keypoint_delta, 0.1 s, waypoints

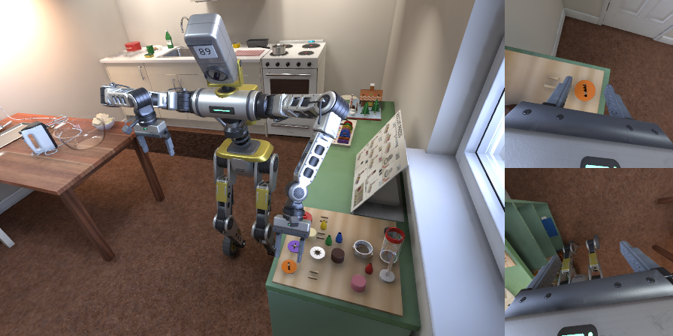R -412 525 882, 0 100 0, -94 0 35, 110. L 40 750 541, -19 82 -53, -94 0 34, 60. Base. Camera 831, -6 59 81, 100 10 0

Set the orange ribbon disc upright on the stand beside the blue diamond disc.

R499500500 L506529499491498508486499496 B500500500
